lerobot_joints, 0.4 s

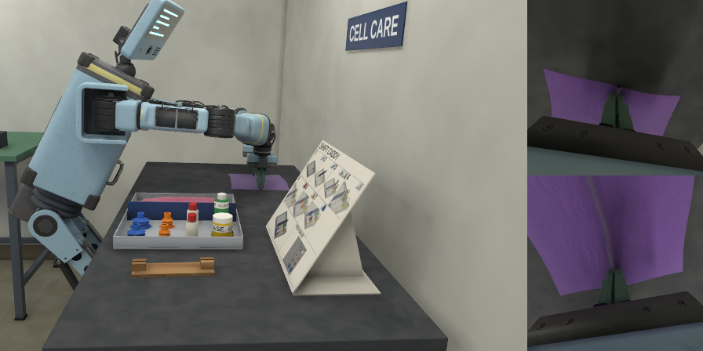R joints 114 12 -101 64 93 -79 -29, 604 -74 14, 0 0 -100, 99 -17 0, 2. L joints 106 15 -84 56 -100 87 -60, 639 133 14, 0 1 -100, 98 -18 0, 2. Torso joints 413. Base. Camera 94 -1783 462, 28 93 -22, 96 -28 5
{"right_j1.pos": 113.8, "right_j2.pos": 12.0, "right_j3.pos": -100.7, "right_j4.pos": 63.6, "right_j5.pos": 93.2, "right_j6.pos": -79.0, "right_j7.pos": -28.7, "right_grip.pos": 2, "left_j1.pos": 105.8, "left_j2.pos": 14.9, "left_j3.pos": -83.8, "left_j4.pos": 55.7, "left_j5.pos": -100.5, "left_j6.pos": 87.4, "left_j7.pos": -60.0, "left_grip.pos": 2, "t1.pos": 413.3, "forward.pos": 0.0, "left.pos": 0.0, "turn_left.pos": 0.0}

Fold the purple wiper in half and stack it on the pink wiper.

{"right_j1.pos": 115.5, "right_j2.pos": 12.7, "right_j3.pos": -99.5, "right_j4.pos": 64.8, "right_j5.pos": 93.9, "right_j6.pos": -81.1, "right_j7.pos": -28.3, "right_grip.pos": 3, "left_j1.pos": 107.6, "left_j2.pos": 15.3, "left_j3.pos": -83.2, "left_j4.pos": 56.7, "left_j5.pos": -99.6, "left_j6.pos": 89.4, "left_j7.pos": -59.6, "left_grip.pos": 3, "t1.pos": 413.3, "forward.pos": -0.1, "left.pos": -0.1, "turn_left.pos": 0.0}
